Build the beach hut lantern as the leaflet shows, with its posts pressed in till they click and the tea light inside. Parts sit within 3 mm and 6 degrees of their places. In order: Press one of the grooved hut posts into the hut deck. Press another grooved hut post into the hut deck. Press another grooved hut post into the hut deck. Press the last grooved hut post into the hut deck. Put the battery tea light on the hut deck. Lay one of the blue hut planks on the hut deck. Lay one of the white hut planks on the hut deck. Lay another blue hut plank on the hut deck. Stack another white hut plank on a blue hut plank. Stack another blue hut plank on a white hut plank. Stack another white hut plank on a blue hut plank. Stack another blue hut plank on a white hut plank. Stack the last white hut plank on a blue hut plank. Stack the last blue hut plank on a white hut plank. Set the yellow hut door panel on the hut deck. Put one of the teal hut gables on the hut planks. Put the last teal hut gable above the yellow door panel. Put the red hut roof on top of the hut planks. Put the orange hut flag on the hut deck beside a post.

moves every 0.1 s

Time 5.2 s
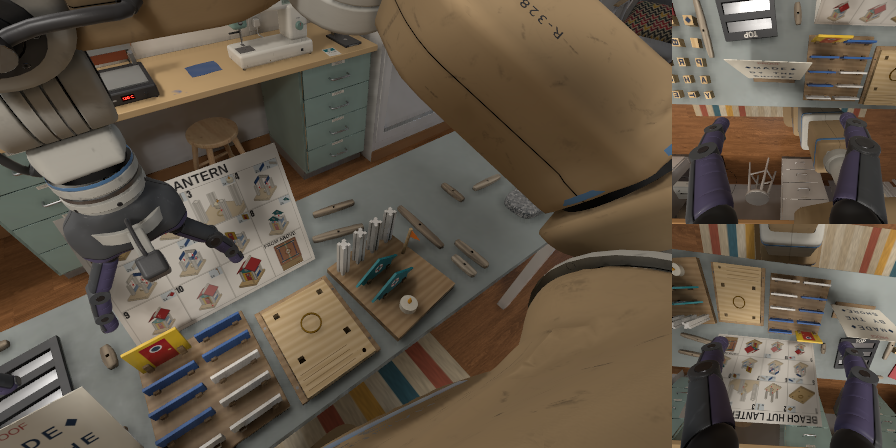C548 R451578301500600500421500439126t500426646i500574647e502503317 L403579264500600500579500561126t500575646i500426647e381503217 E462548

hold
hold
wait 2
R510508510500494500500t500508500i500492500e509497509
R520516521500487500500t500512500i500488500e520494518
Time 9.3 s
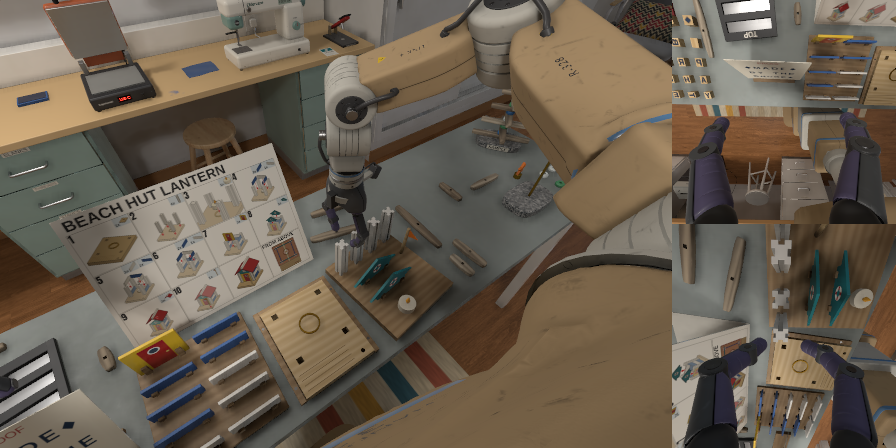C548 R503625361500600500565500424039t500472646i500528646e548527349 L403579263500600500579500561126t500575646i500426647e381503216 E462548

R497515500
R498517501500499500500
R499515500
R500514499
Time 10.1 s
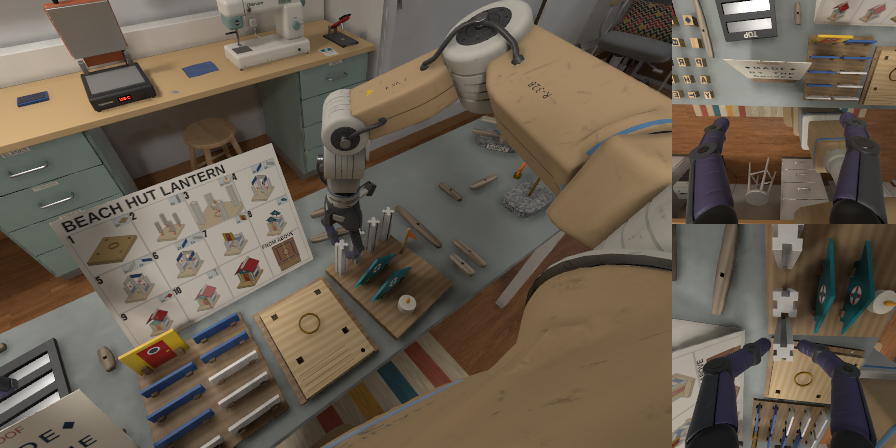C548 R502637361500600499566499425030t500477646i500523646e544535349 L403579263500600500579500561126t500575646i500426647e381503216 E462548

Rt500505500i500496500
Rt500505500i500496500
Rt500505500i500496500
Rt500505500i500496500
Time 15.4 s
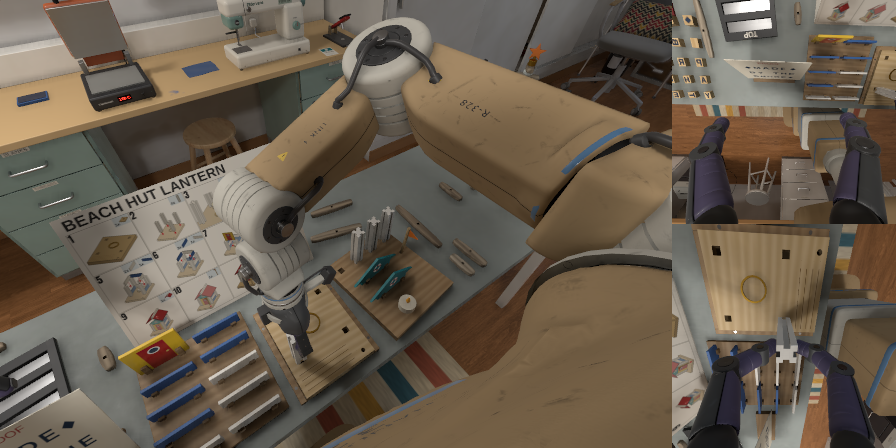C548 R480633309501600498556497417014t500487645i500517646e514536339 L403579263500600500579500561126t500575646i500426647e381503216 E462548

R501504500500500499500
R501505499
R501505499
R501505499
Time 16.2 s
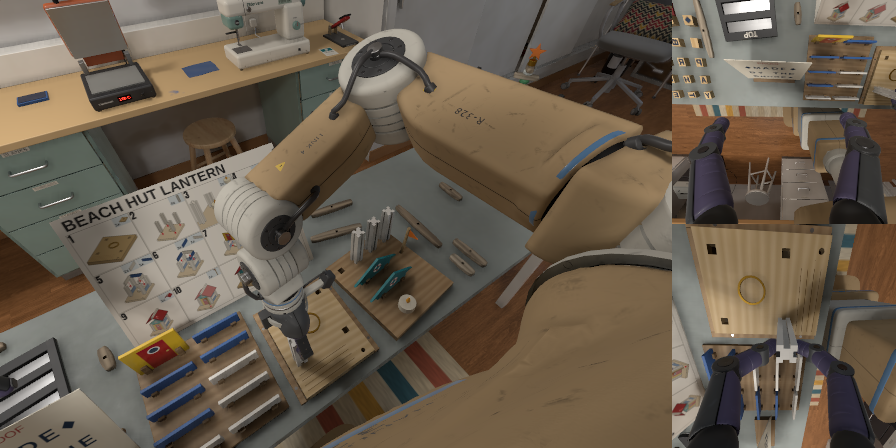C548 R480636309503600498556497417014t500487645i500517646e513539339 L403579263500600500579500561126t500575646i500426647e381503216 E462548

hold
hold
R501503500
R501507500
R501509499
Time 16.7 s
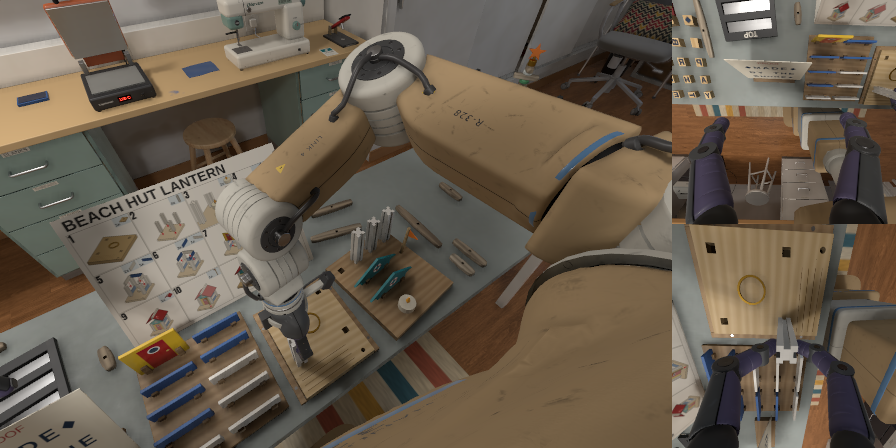C548 R480638309502600498556497417013t500487645i500517645e513540339 L403579264500600500579500561126t500575646i500426647e381503216 E462548

R502511499t500522489i500463479
R502510499t500524488i500463480
R502510499
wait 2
R502503499
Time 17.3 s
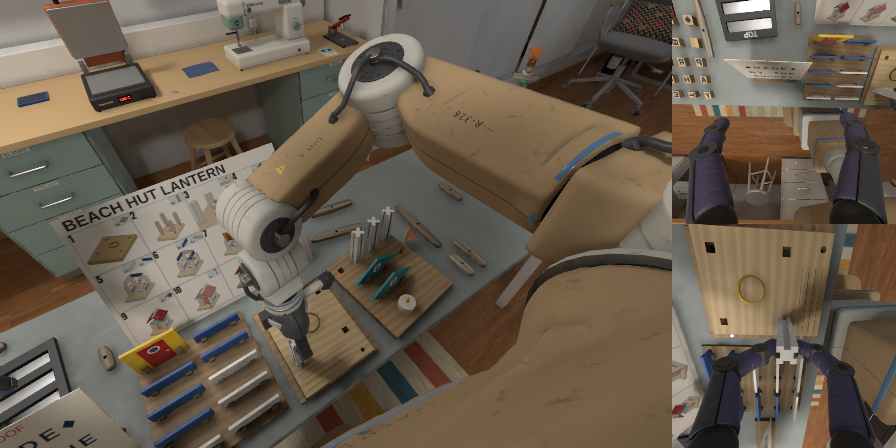C548 R480638309502600498556497417013t500487644i500517645e513540339 L403579264500600500579500561126t500575646i500426647e381503216 E462548

R502497499t500518492i500471487
R501497499t500507497i500489496
R501498499t500500499i500501500
Rt500498499i500503499
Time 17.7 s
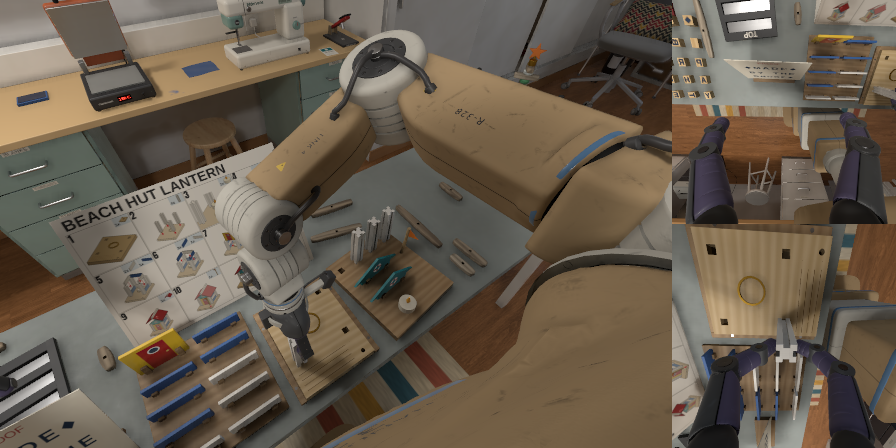C548 R480637309502600498556497417017t500485645i500519646e514539339 L403579263500600500579500561126t500575646i500426647e381503216 E462548

Rt500496499i500504499
Rt500492500i500505500
Rt500492501i500506501
Ri500502501
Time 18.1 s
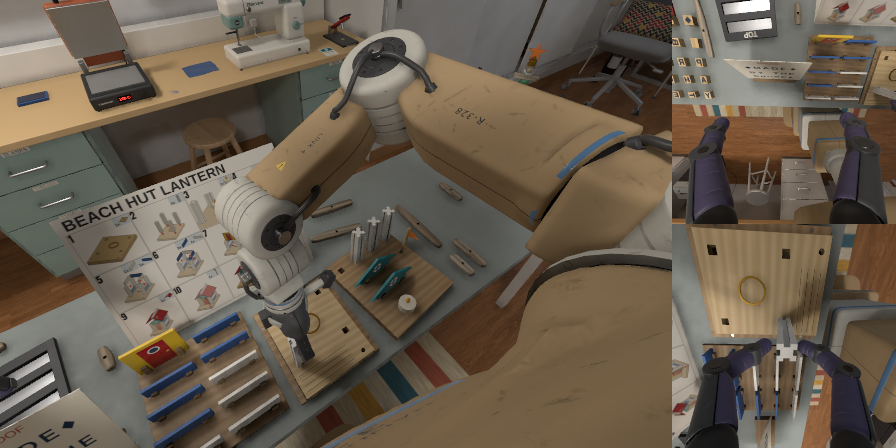C548 R480636309502600498556497417031t500477645i500524646e514539339 L403579263500600500579500561126t500575646i500426647e381503216 E462548

hold
hold
R501485500
R504470502
R514468510
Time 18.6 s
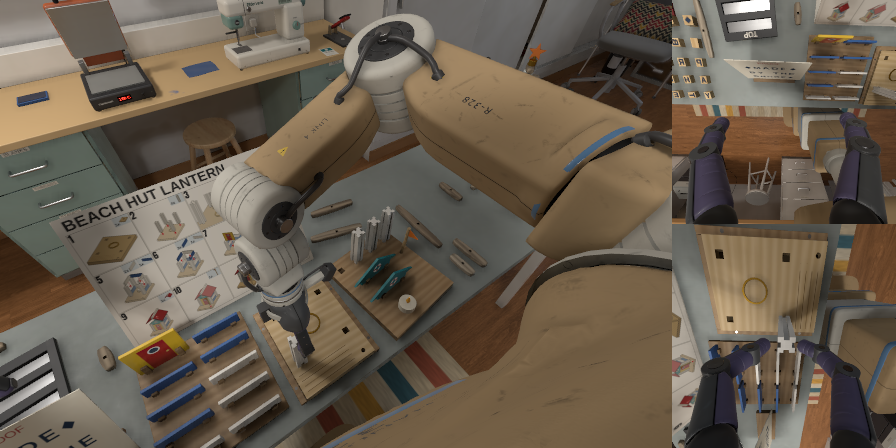C548 R480632309502600498556497417031t500476645i500524646e515534340 L403579263500600500579500561126t500575646i500426647e381503216 E462548

R524475520500499500500t500496500i500504500
R531486530500497501500
R534496537500497500500i500504500e544490515
R533501541500497500500e545492512
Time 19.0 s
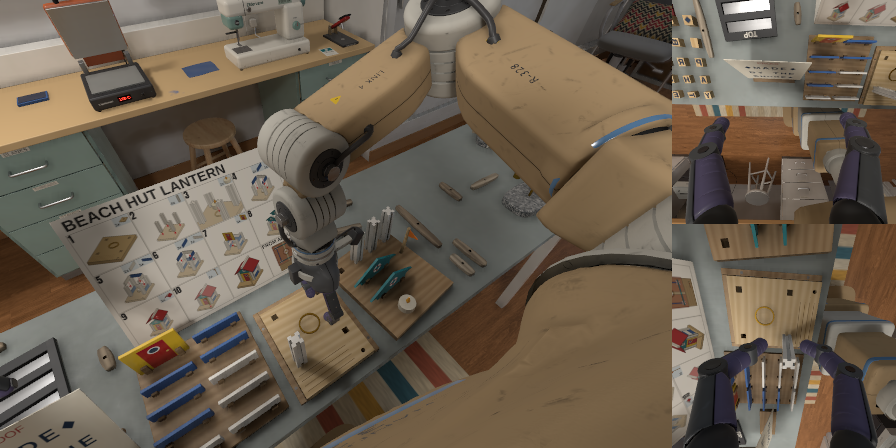C548 R493623322501600498558498419038t500472646i500527646e532528346 L403579263500600500579500561126t500575646i500426647e381503216 E462548

R531501543501497500500
R528501545501497500500
R524501547501497500500
R520501548501497500500
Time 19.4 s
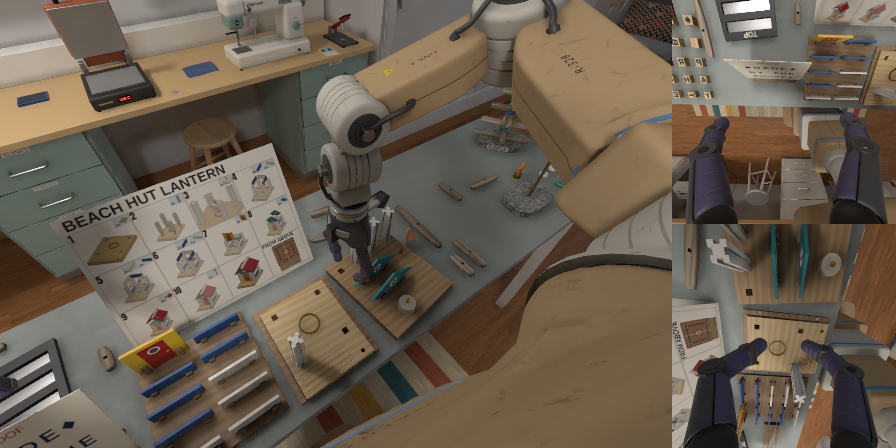C548 R503623339501600498562498421040t500472646i500528646e550527349 L403579263500600500579500561126t500575646i500426647e381503216 E462548

R516500549501497500500
R512501549502497500500
R509504545502497501500
R505511535
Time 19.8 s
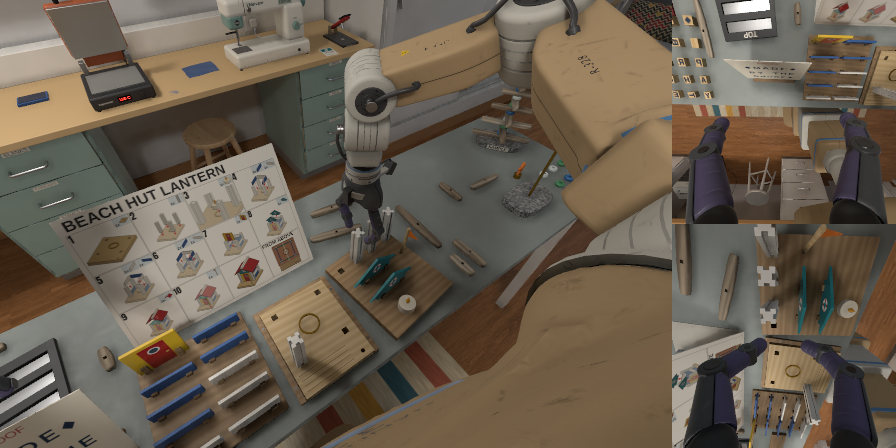C548 R510623363500600499565499424040t500472646i500528646e555528349 L403579263500600500579500561126t500575646i500426647e381503216 E462548

R503516522501499500500
R501511510
hold
R500501498
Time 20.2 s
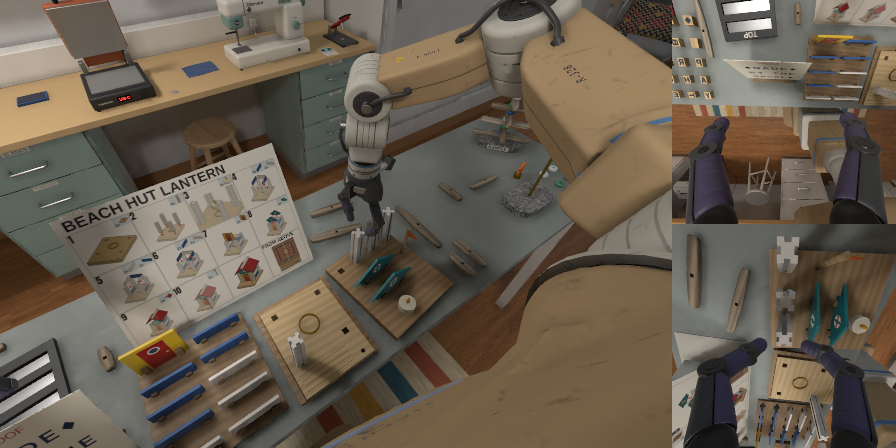C548 R511628370500600500566499425040t500472646i500528646e553530349 L403579263500600500579500561126t500575646i500426647e381503216 E462548

hold
hold
hold
R499501498
hold
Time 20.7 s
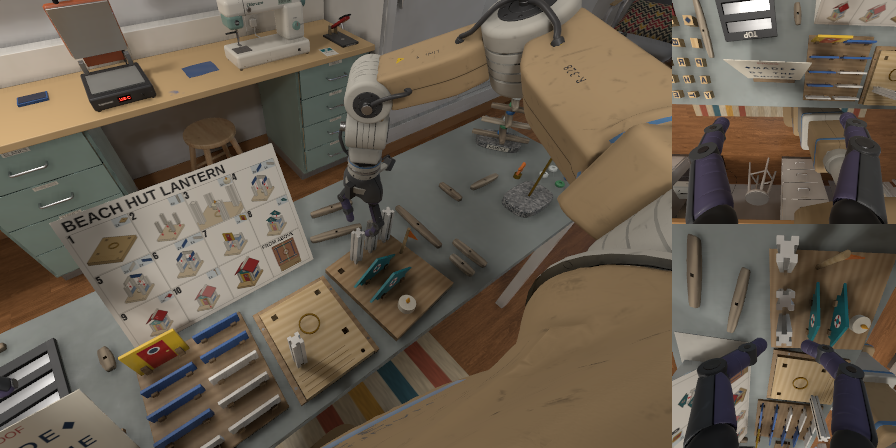C548 R511628370500600500566500425040t500472646i500528646e553530349 L403579263500600500579500561126t500575646i500426647e381503216 E462548

hold
R500500498
hold
hold
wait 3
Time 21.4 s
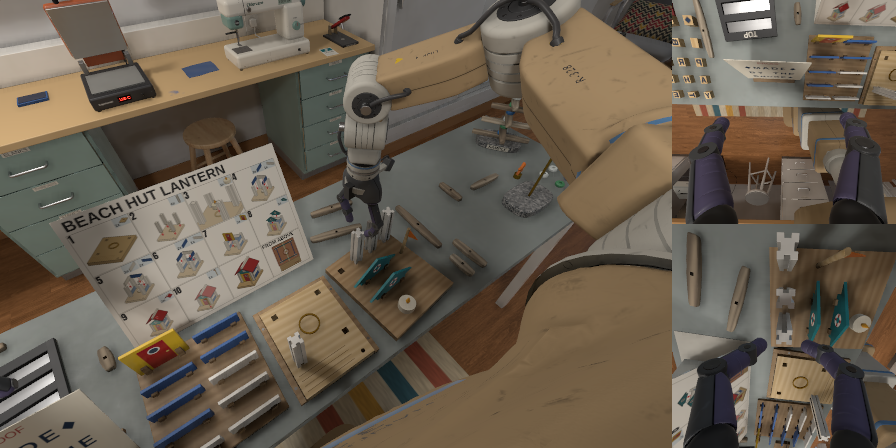C548 R511628369500600500566500425040t500472646i500528646e553530349 L403579263500600500579500561126t500575646i500426647e381503216 E462548

R501510499
R501520500t500504500i500495500
R501524500
R501521499e492509501
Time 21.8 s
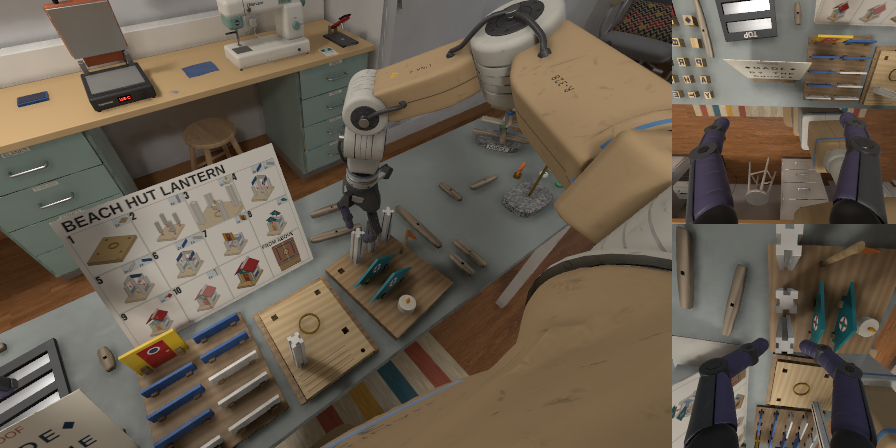C548 R511633370500600500566500425036t500474646i500526646e551534350 L403579263500600500579500561126t500575646i500426647e381503216 E462548

R501513498t500504500i500495500
Ri500495500
R501501499t500504500
Rt500504500i500495500
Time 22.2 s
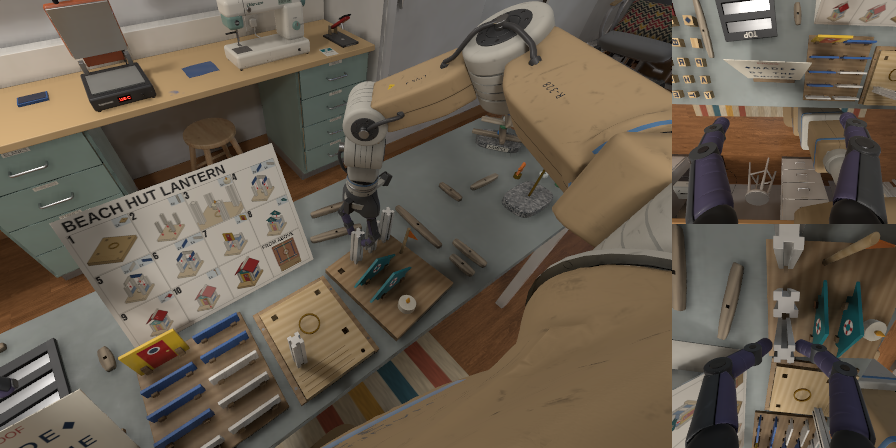C548 R511638369500600500566500425025t500479645i500520646e550536350 L403579263500600500579500561126t500575646i500426647e381503216 E462548

Ri500495500
Rt500504500i500495500
Rt500504501i500495500
Rt500506498i500490496
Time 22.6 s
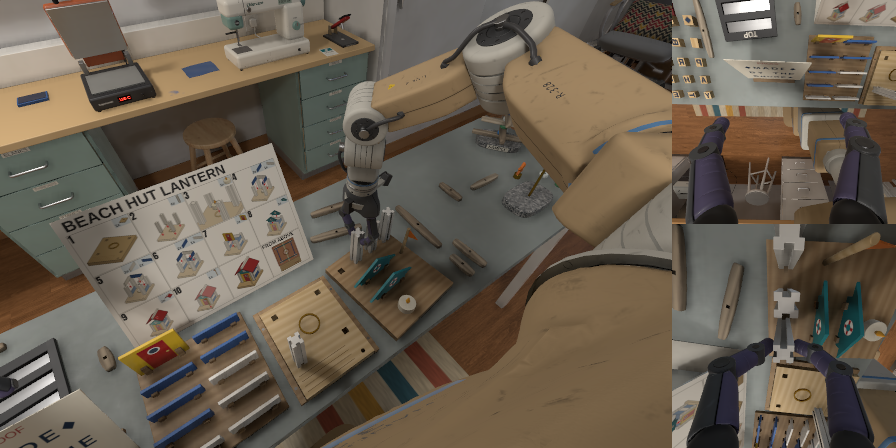C548 R511638370500600500566500425018t500482646i500517647e550536350 L403579263500600500579500561126t500575646i500426647e381503216 E462548

Rt500513494i500480490
Rt500518491i500472485
Rt500518491
R501500499t500519491i500472486
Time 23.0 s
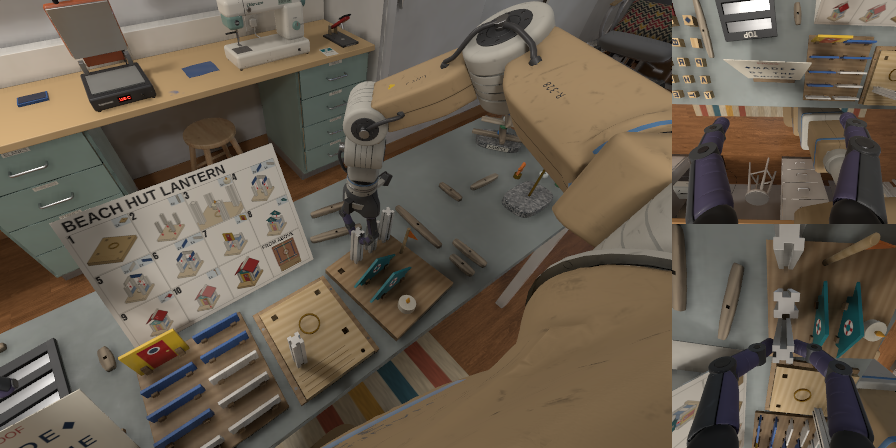C548 R511638369500600500566500425015t500483645i500514646e550536350 L403579263500600500579500561126t500575646i500426647e381503216 E462548

hold
Rt500518492
R500492499t500513495i500480492
R499476498t500510496i500483493
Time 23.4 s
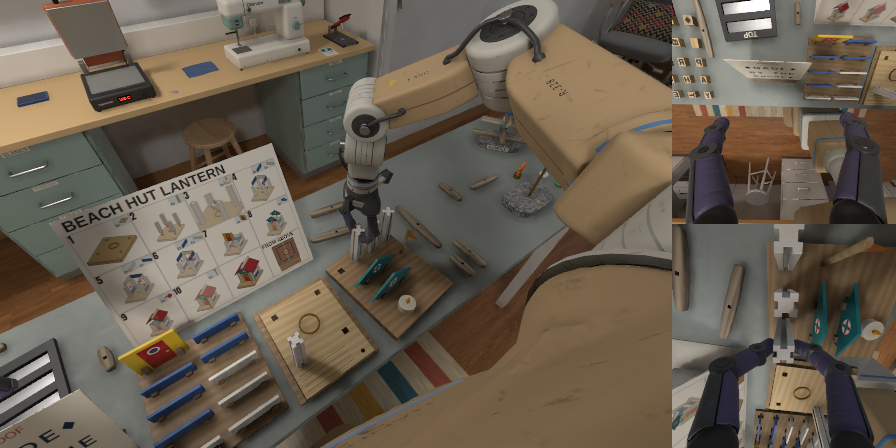C548 R511635369500600500566500425015t500483645i500515646e551535350 L403579263500600500579500561126t500575646i500426647e381503216 E462548

R492469492
R481472483500501500500t500512496i500481492
R471483474499502499500t500515494i500477490
R463495467499503499500t500514495i500479491
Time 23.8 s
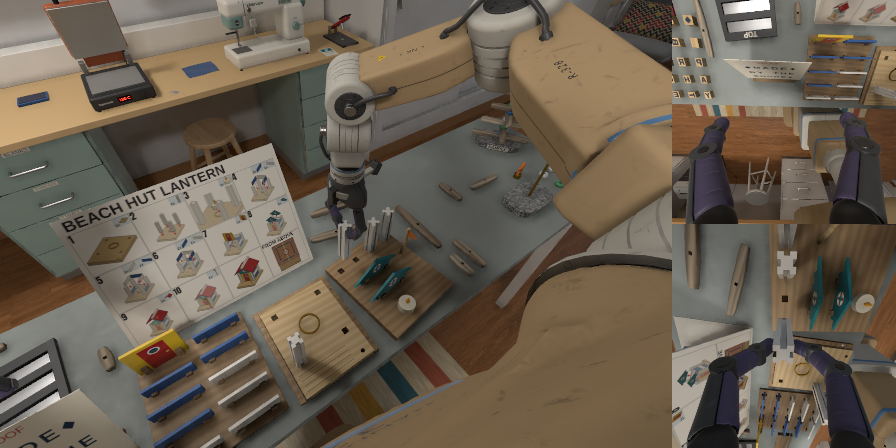C548 R503625363500600500565500424015t500483645i500515646e548529349 L403579263500600500579500561126t500575646i500426647e381503216 E462548

R460503464499504499500t500511496i500483493
R459504464499504500500
R459504464499503500500e460503491
R459505464499503500500e457502487
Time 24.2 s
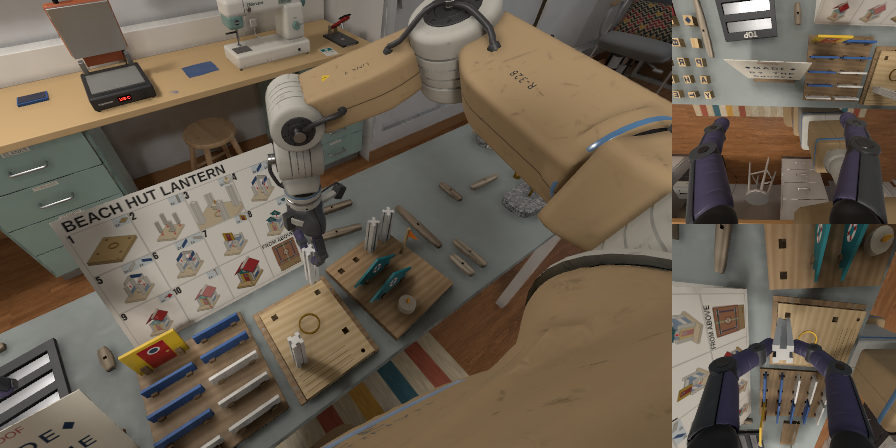C548 R485626348501600499561498421015t500483646i500515646e532531346 L403579263500600500579500561126t500575646i500426647e381503216 E462548

R461505465499504500500
R462506466499504500500
R468510471
R478516479500501500500
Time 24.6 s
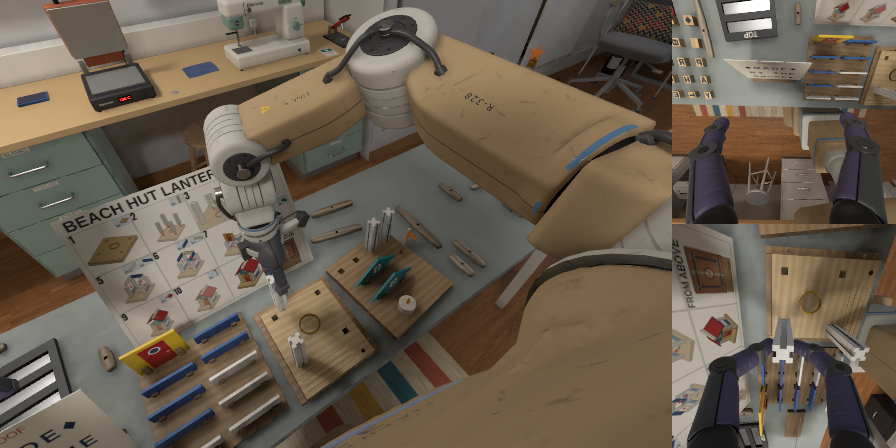C548 R468630333502600497557497418015t500483646i500515646e515534340 L403579263500600500579500561126t500575646i500426647e381503216 E462548

R488516488
R495509495
hold
hold
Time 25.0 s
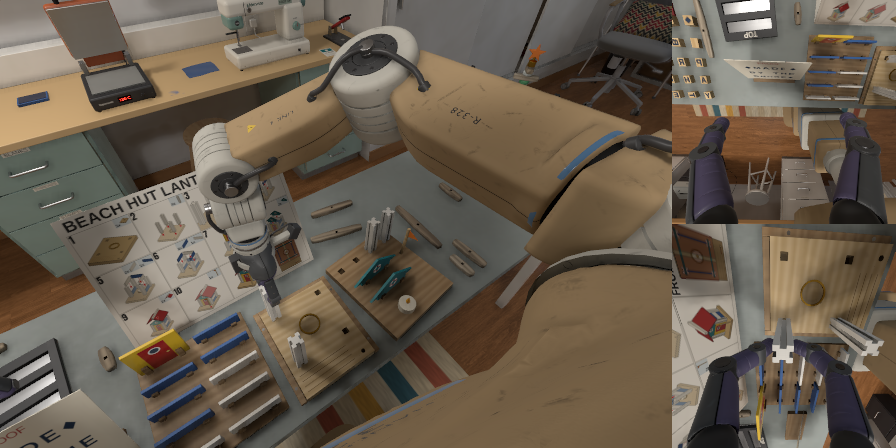C548 R465633331502600497556497417015t500483646i500515646e511538337 L403579263500600500579500561126t500575646i500426647e381503216 E462548

hold
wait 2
R502501500
hold
hold
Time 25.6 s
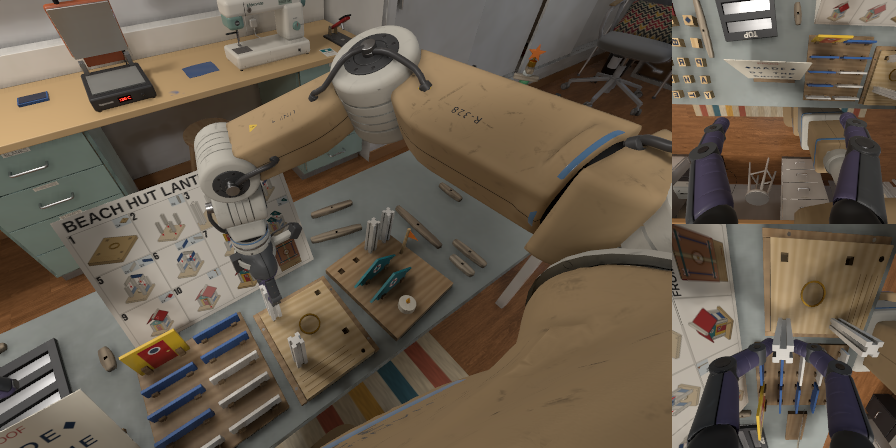C548 R466633331502600497556497417015t500483646i500515646e511538337 L403579263500600500579500561126t500575646i500426647e381503216 E462548

hold
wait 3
R501500499502501502500
R501499498504502503500
R500499498503501502500
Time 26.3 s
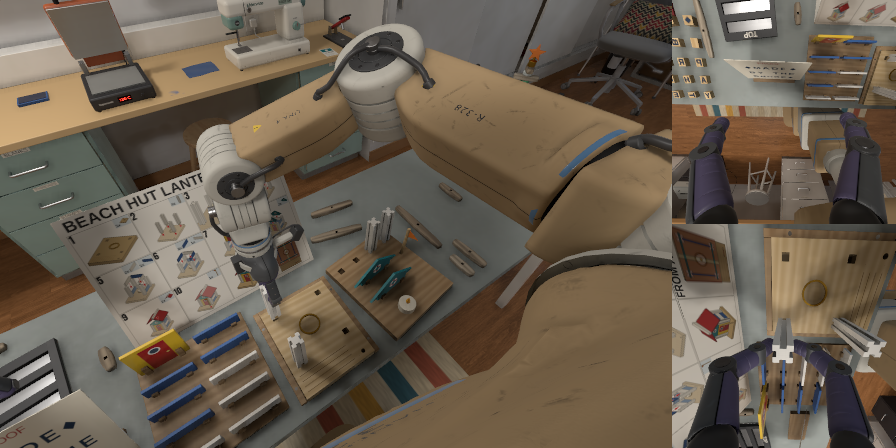C548 R466633331499600501555501417015t500483646i500515646e512537338 L403579263500600500579500561126t500575646i500426647e381503216 E462548

hold
R501501499
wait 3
Rt500512495i500484494
hold
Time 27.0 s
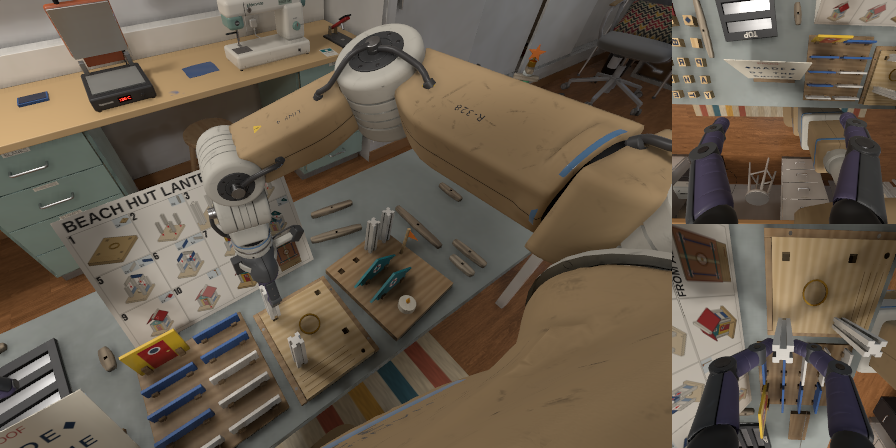C548 R466633331499600501555501417015t500483646i500515646e512537338 L403579263500600500579500561126t500575646i500426647e381503216 E462548

hold
hold
R500501499501500500500
hold
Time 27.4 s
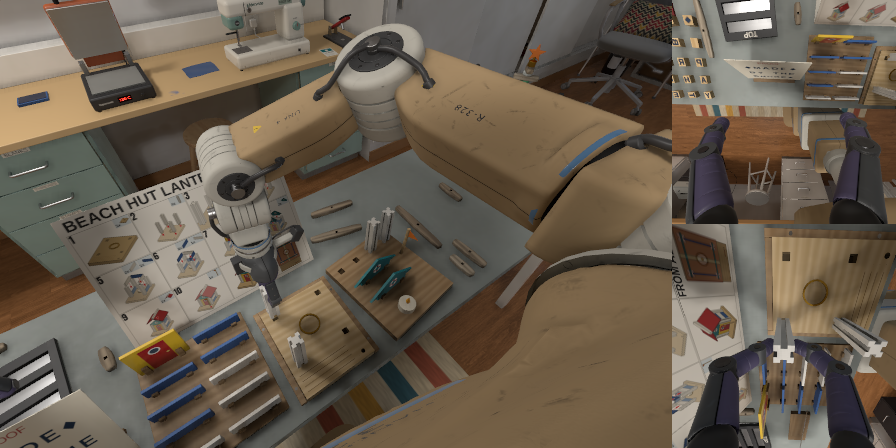C548 R465633331499600501555502417015t500483645i500515646e512537338 L403579263500600500579500561126t500575646i500426647e381503216 E462548

R501503499
R501504499
R501505499
R501505499
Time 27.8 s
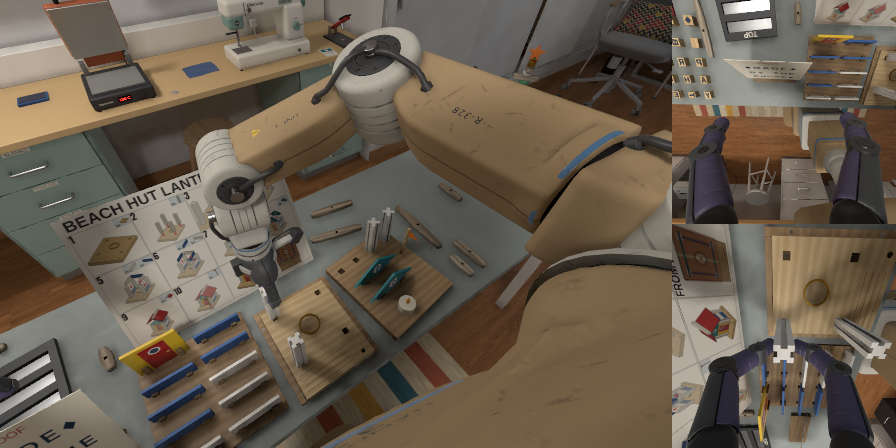C548 R465635331499600502555502417015t500483645i500515646e512538337 L403579263500600500579500561126t500575646i500426647e381503216 E462548

R501505499
R501505499
R501500500t500515494i500477490
hold
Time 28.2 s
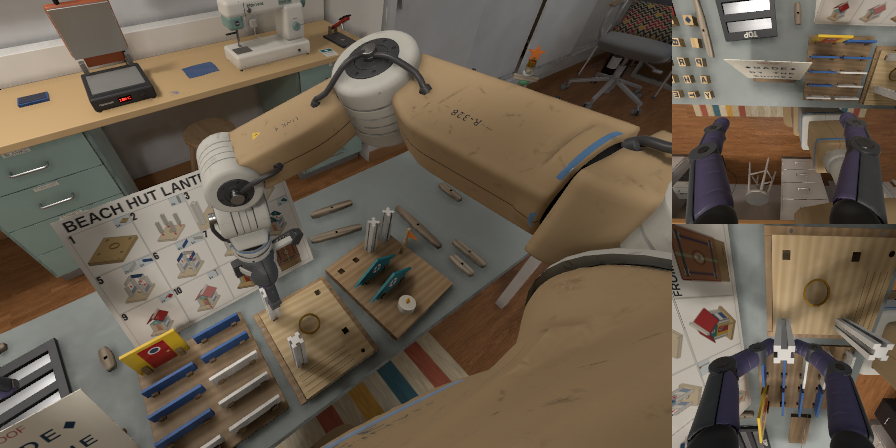C548 R465635331499600502555502417015t500484645i500515646e511539337 L403579263500600500579500561126t500575646i500426647e381503216 E462548

hold
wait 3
R501501499t500511495i500483493
R501503499
R501504499t500511496
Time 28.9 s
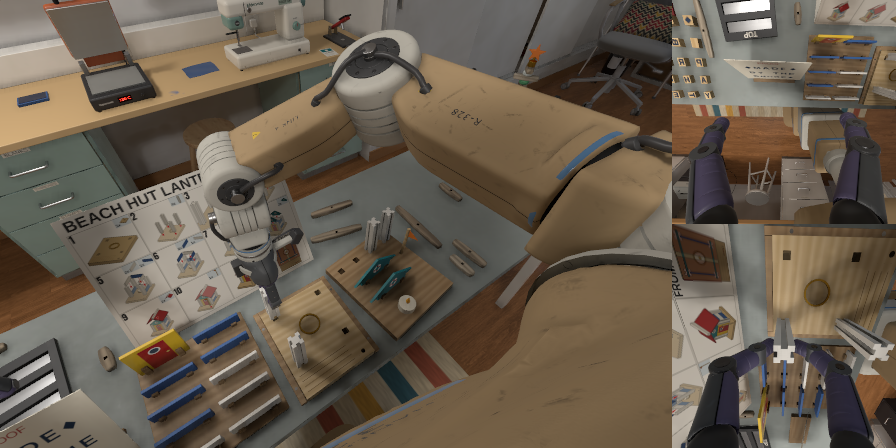C548 R465635331499600502555502417015t500483645i500515646e512539337 L403579263500600500579500561126t500575646i500426647e381503216 E462548

Rt500512495i500481492
Rt500515494i500478490
Rt500518492i500474487
R501502499t500520491i500471485
Rt500522489i500468482
Rt500525488i500465480
R502501500
hold
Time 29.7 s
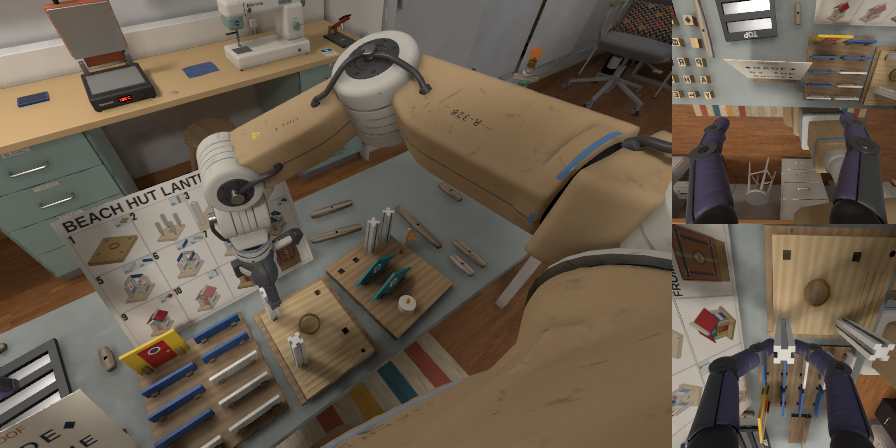C548 R465635331499600502555502417014t500484645i500515646e512539337 L403579263500600500579500561126t500575646i500426647e381503216 E462548

Rt500522489i500467482
R501503499t500516493i500475488
Rt500510497i500484494
Rt500511496i500482493
R501504499t500514494i500478490
Rt500518492i500474487
Rt500520491i500471485
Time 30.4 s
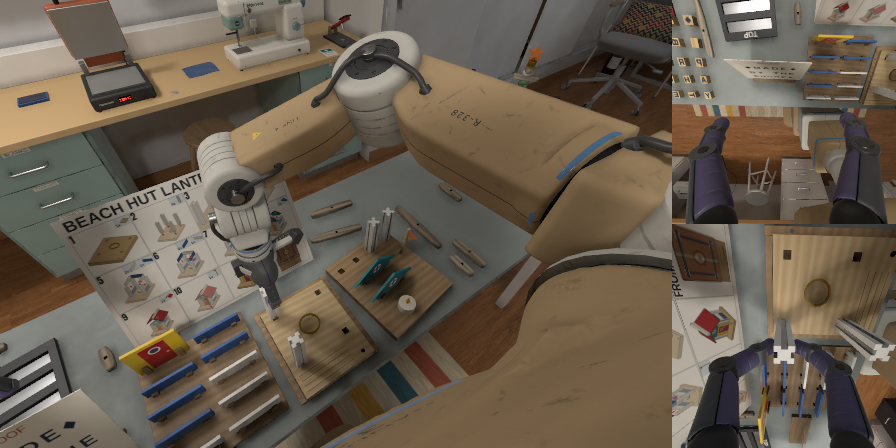C548 R465635331499600502555502417014t500484645i500515646e511539337 L403579264500600500579500561126t500575646i500426647e381503216 E462548

Rt500522489i500467482
R502503499t500524488i500464480
R502502499
R502501498
R501502498
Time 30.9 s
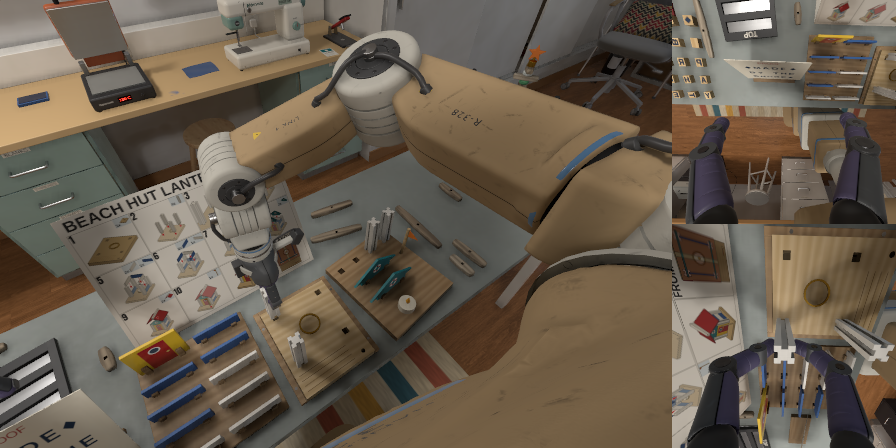C548 R465635331499600502555502417014t500485645i500515646e512539337 L403579264500600500579500561126t500575646i500426647e381503216 E462548

hold
R501503499
R501504499
hold
R501503498
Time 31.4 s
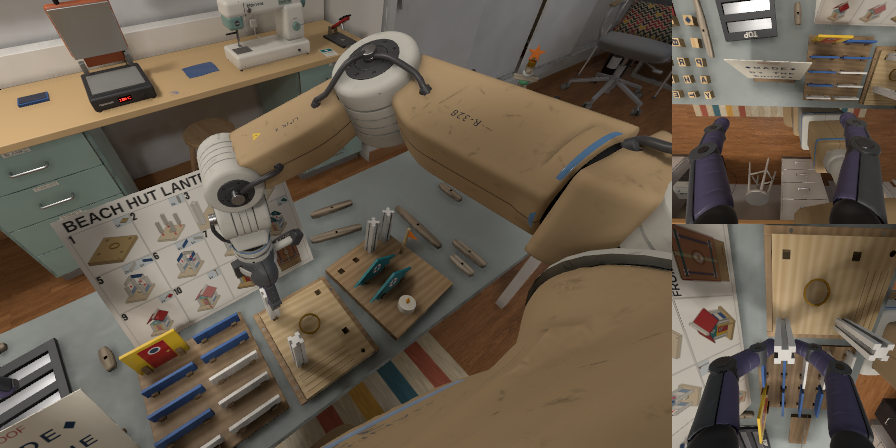C548 R465635331499600502555502417014t500485645i500515646e511539337 L403579264500600500579500561126t500575646i500426647e381503216 E462548

R501502499
hold
R501503500
R501504499
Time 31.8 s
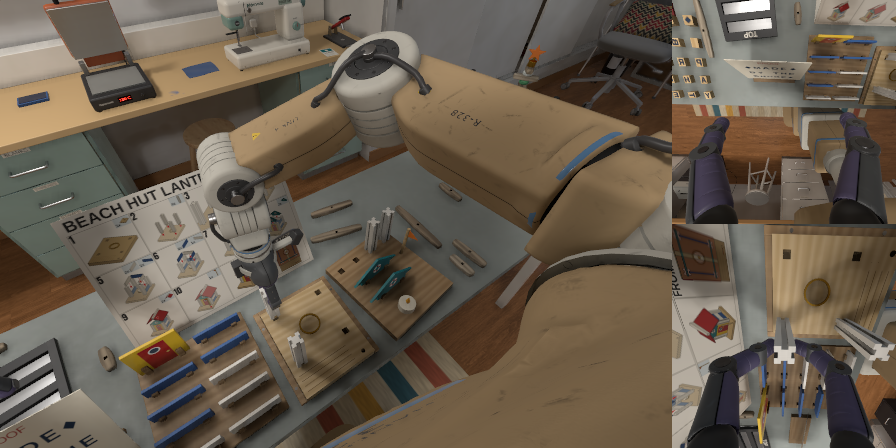C548 R465635331499600502555502417014t500485645i500515646e511539337 L403579264500600500579500561126t500575646i500426647e381503216 E462548

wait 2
R500503499
R500502499
hold
R501503499
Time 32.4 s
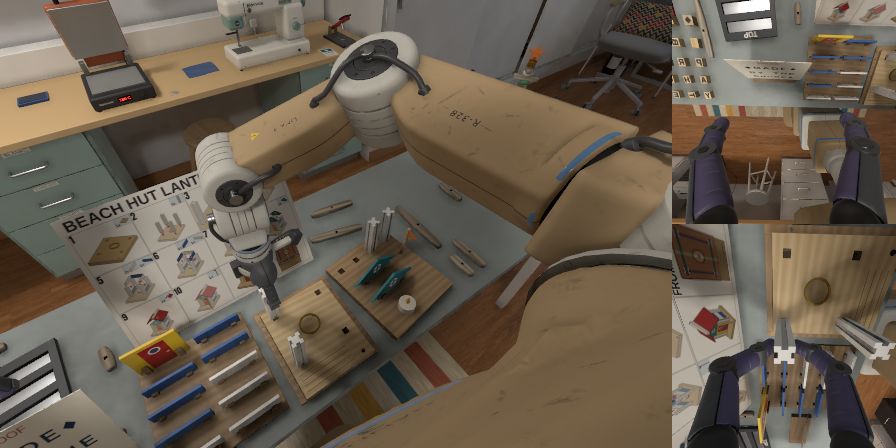C548 R465635331499600502555502417014t500485645i500515646e511539337 L403579264500600500579500561126t500575646i500426647e381503216 E462548

R501504499
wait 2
R501502501
hold
R502502501
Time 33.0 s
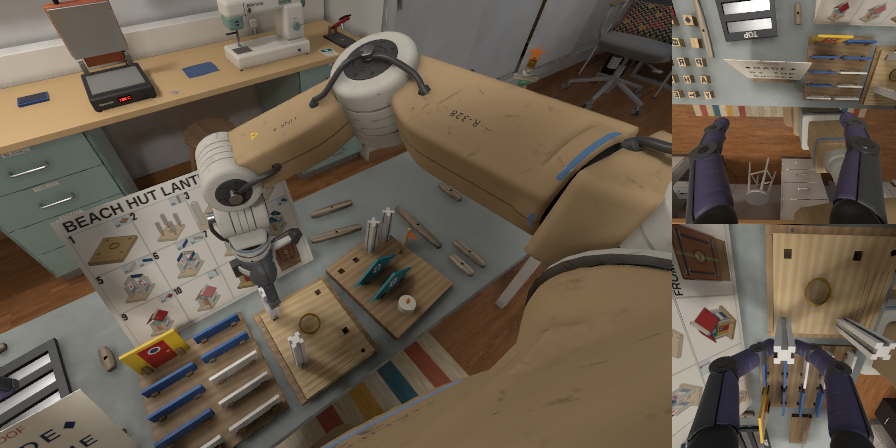C548 R465635331499600502555502417014t500485645i500515646e511539337 L403579264500600500579500561126t500575646i500426647e381503216 E462548

R503501501
R502501500
R501500499
R501500499t500519492i500470485
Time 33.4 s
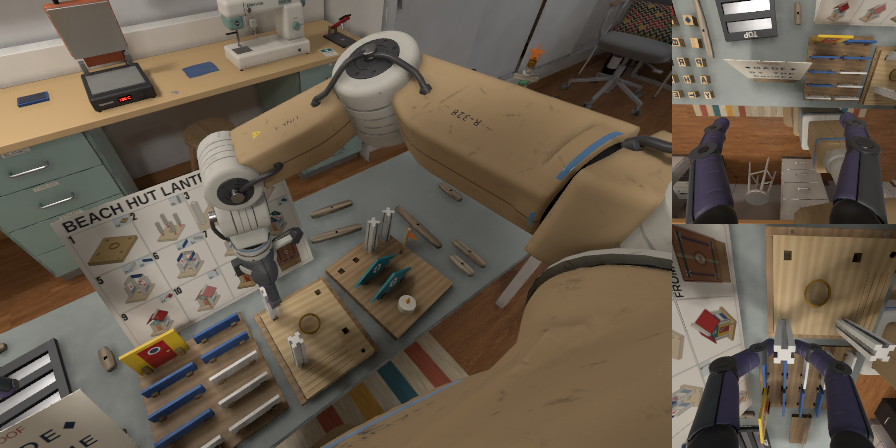C548 R465635332499600502555502417014t500485645i500515646e512539337 L403579263500600500579500561126t500575646i500426647e381503216 E462548

R502501500t500513495i500479490
R502503500t500510497i500483493
R501504499t500510496
R501504499t500513495i500479491
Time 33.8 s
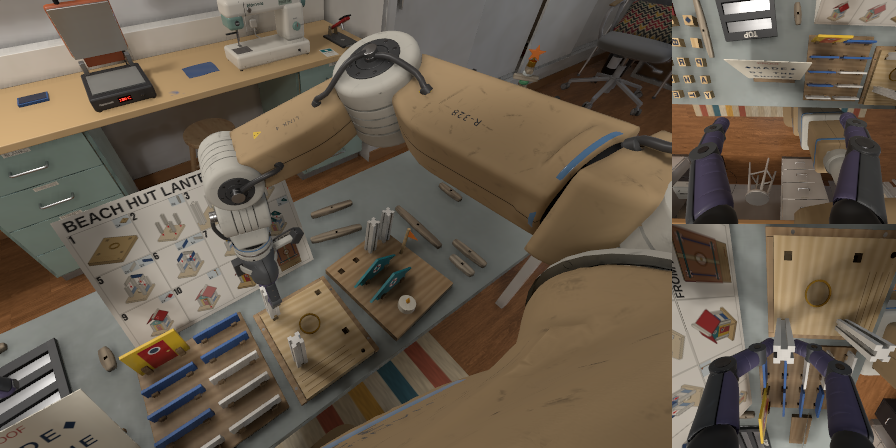C548 R465635332499600502555502417015t500484645i500515646e512539338 L403579263500600500579500561126t500575646i500426647e381503216 E462548

Rt500516493i500476488
R503503498t500519492i500472486
R504502498t500521490i500469483
R502502498t500523488i500466480
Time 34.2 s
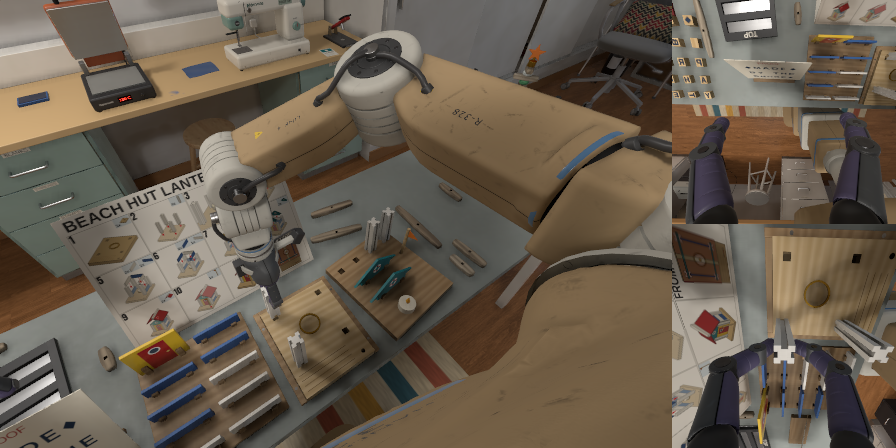C548 R466635332499600502555502417014t500484645i500514646e512539338 L403579264500600500579500561126t500575646i500426647e381503216 E462548

R502501498t500524488i500464479
R502500497
R501502498t500522489i500467481
R500503499t500516493i500475488
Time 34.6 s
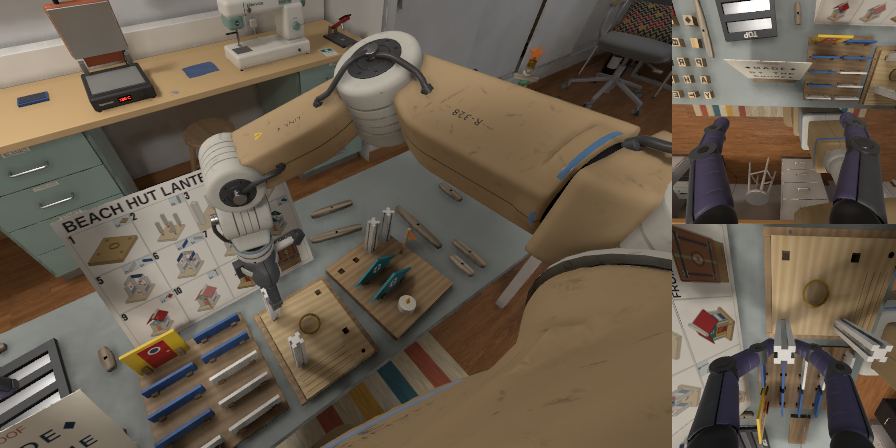C548 R466635331499600502555502417014t500484645i500514646e512539338 L403579263500600500579500561126t500575646i500426647e381503216 E462548

R501503499t500511496i500482492
R502504500t500514495i500477490
R501505500t500516493i500474487
Rt500519491i500470484
R502504499t500521490i500467482
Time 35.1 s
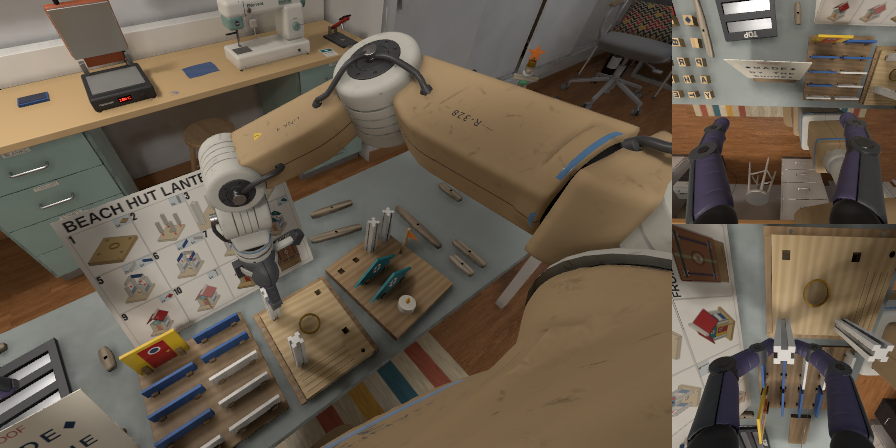C548 R466635331499600502555502417014t500484645i500515646e512539338 L403579264500600500579500561126t500575646i500426647e381503216 E462548

Rt500524488i500464479
hold
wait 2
R501505500
R501506500
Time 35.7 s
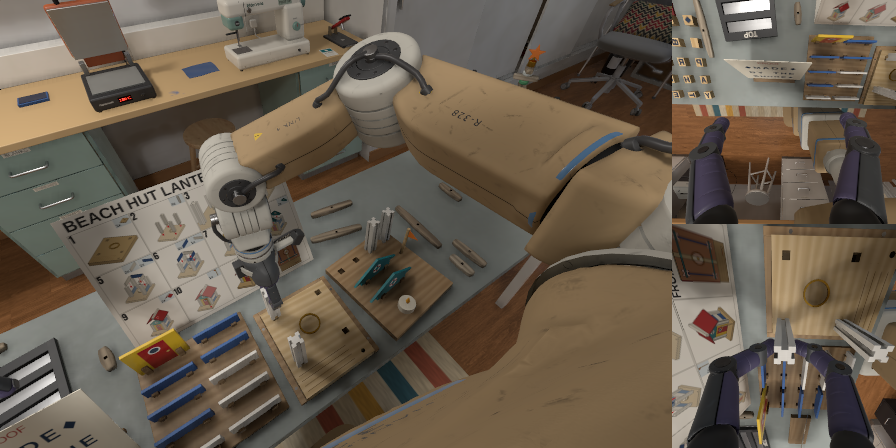C548 R466636331499600502555502417013t500485644i500515646e512539338 L403579264500600500579500561126t500575646i500426647e381503216 E462548

R502507499
R502507499
R502508500
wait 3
R502507499
R502505499
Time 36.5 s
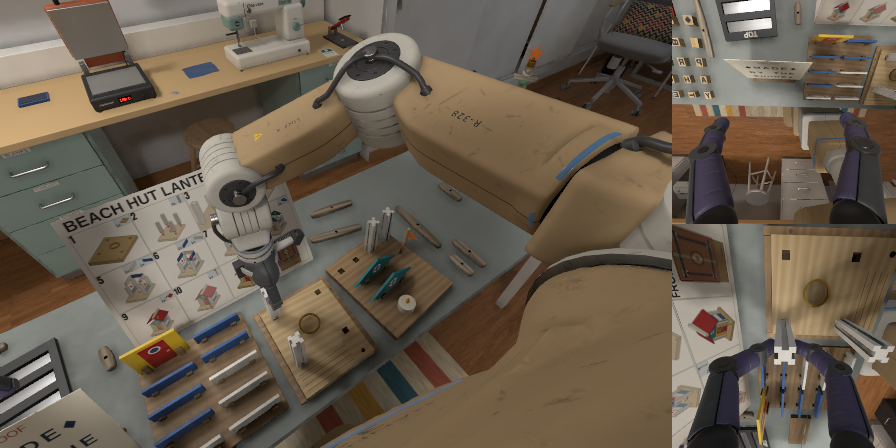C548 R466636331499600502555502417013t500485644i500515645e512539338 L403579264500600500579500561126t500575646i500426647e381503217 E462548

R502504500
R502504500
hold
R502503499
hold
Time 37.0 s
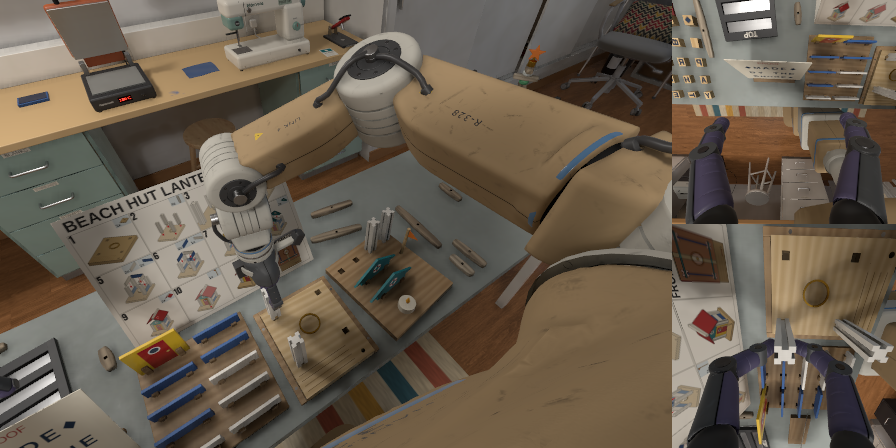C548 R466636331499600502555502417013t500485644i500515646e512539338 L403579264500600500579500561126t500575646i500426647e381503216 E462548

hold
R501503499
R501502499
hold
R501501500
R502500501
R503501500
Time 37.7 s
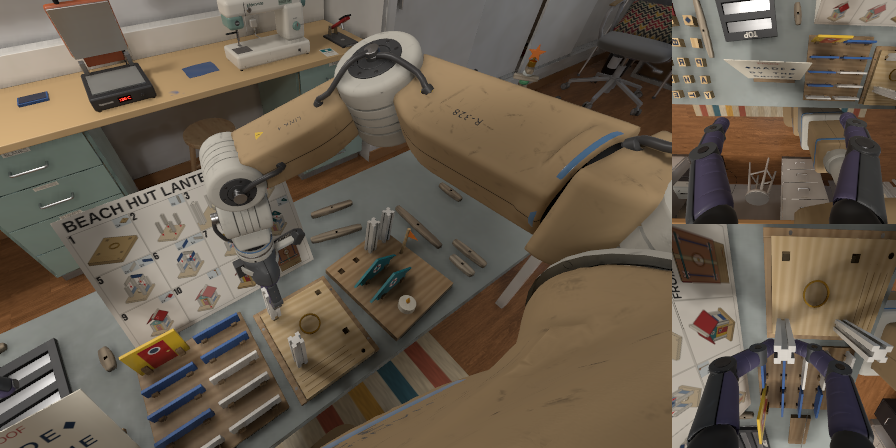C548 R466635331499600502555502417013t500485644i500515646e512539338 L403579263500600500579500561126t500575646i500426647e381503216 E462548

R502500498t500519492i500470485
R501500497t500512495i500479490
R501501498t500510496i500483493
R501503499
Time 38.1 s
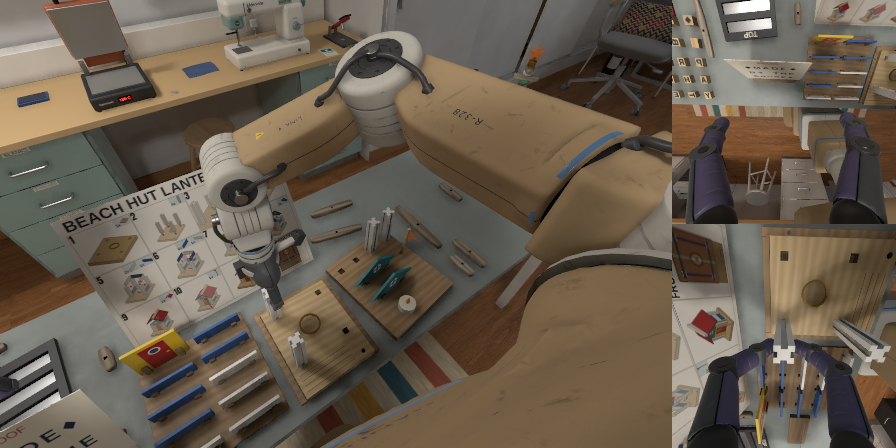C548 R466635331499600502555502417015t500484645i500515646e512539338 L403579263500600500579500561126t500575646i500426647e381503216 E462548

R501504499t500511496
R501504499
R501503500
R501503500
